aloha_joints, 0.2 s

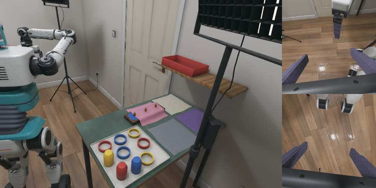R joints 113 19 -91 104 -68 91 -95, 372 -27 248, 0 0 -100, 0 100 0, 128. L joints 77 61 -33 130 110 -94 12, 357 158 341, 29 -50 -82, -87 -50 0, 128. Torso joints 335. Base. Camera -930 -563 723, 85 -21 -48, -20 -98 8
[1.342, 1.059, -0.568, 2.269, 1.912, -1.639, 0.217, 1.00, 1.964, 0.336, -1.589, 1.816, -1.185, 1.588, -1.660, 1.00, 0.335, 0.000, 0.000, 0.000]

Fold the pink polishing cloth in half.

[1.346, 1.054, -0.571, 2.271, 1.909, -1.640, 0.224, 1.00, 1.963, 0.340, -1.589, 1.819, -1.185, 1.589, -1.661, 1.00, 0.335, 0.040, -0.002, -0.118]
